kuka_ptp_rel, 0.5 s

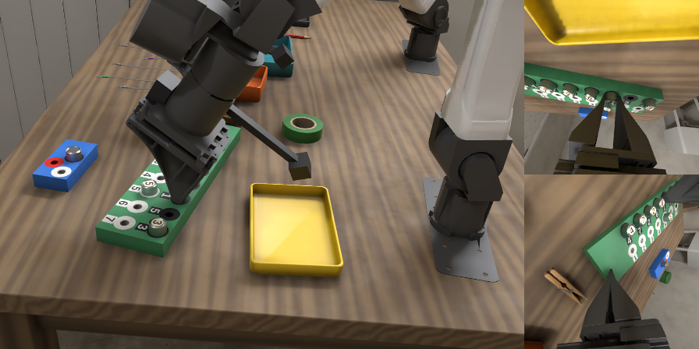R joints 45 48 69 26 75 72, 415 173 30, 23 59 -78, 29 72 63, 0. L joints -15 2 125 24 80 -18, 394 370 34, 50 -5 -86, 10 100 0, 19. Camera 245 871 407, 10 -83 -55, -98 -17 8

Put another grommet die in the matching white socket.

L: PTP_REL {A1 0.14, A2 -1.23, A3 -2.41, A4 3.72, A5 0.10, A6 0.19}
L: GRIP(12.7)
